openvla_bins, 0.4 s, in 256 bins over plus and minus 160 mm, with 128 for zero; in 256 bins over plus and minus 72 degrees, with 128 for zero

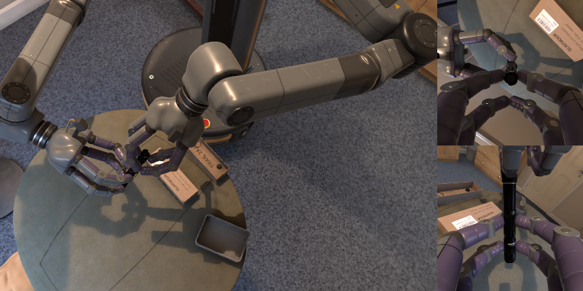R -220 75 809, 81 51 28, -11 60 -79, 11, tips 22 -15 176, 22 15 175, -22 16 175, -22 -18 175. L -159 33 740, -58 60 55, 81 43 39, 16, tips 23 18 176, 22 -17 176, -22 -9 173, -22 7 173. Camera 894, 10 -38 -92

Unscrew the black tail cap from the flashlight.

128 128 128 128 128 128 0 128 128 128 128 128 128 128 128 128 128 128 128 132 130 131 148 108 110 1 128 128 128 128 127 128 128 127 128 128 129 128
